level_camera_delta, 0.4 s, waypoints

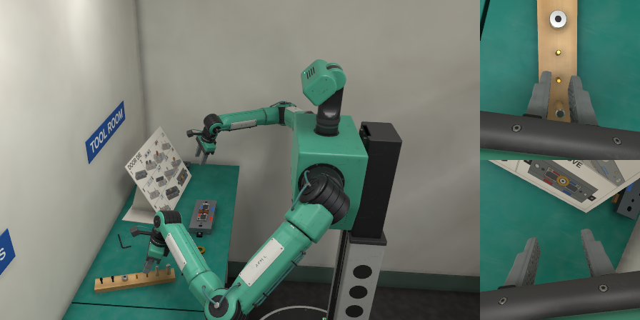R -164 918 1756, -31 93 19, -44 -32 84, 48. L -294 1010 1115, -39 92 -3, -7 0 100, 21. Base. Camera 1071, 1 46 89, 100 -3 0

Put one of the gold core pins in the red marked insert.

R500500500500500500500 L500526500500500500500 B500500500
